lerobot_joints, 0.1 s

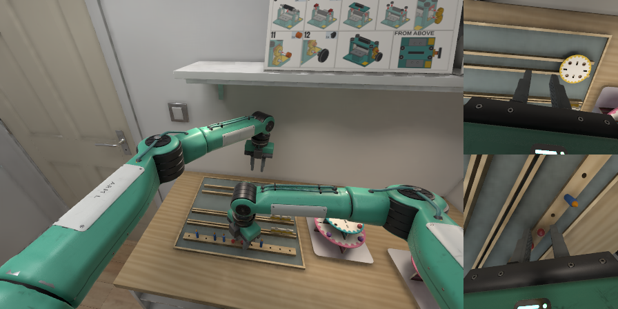R joints 80 15 -97 103 78 -83 -46, 485 31 34, -1 1 -100, -71 -71 0, 30. L joints 90 2 -92 46 92 -88 39, 756 -2 147, 0 0 -100, -9 -100 0, 30. Torso joints 665. Base. Camera 145 13 616, 82 13 -55, 15 -99 0
{"right_j1.pos": 79.7, "right_j2.pos": 15.3, "right_j3.pos": -96.7, "right_j4.pos": 102.9, "right_j5.pos": 78.2, "right_j6.pos": -82.8, "right_j7.pos": -46.1, "right_grip.pos": 27, "left_j1.pos": 90.3, "left_j2.pos": 1.6, "left_j3.pos": -92.3, "left_j4.pos": 45.5, "left_j5.pos": 91.8, "left_j6.pos": -88.5, "left_j7.pos": 38.9, "left_grip.pos": 27, "t1.pos": 665.4, "forward.pos": 0.0, "left.pos": 0.0, "turn_left.pos": 0.0}

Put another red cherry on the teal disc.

{"right_j1.pos": 79.8, "right_j2.pos": 15.1, "right_j3.pos": -96.9, "right_j4.pos": 103.1, "right_j5.pos": 77.7, "right_j6.pos": -83.1, "right_j7.pos": -45.7, "right_grip.pos": 8, "left_j1.pos": 90.3, "left_j2.pos": 1.6, "left_j3.pos": -92.3, "left_j4.pos": 45.5, "left_j5.pos": 91.8, "left_j6.pos": -88.5, "left_j7.pos": 38.9, "left_grip.pos": 27, "t1.pos": 665.3, "forward.pos": 0.1, "left.pos": 0.1, "turn_left.pos": 0.0}
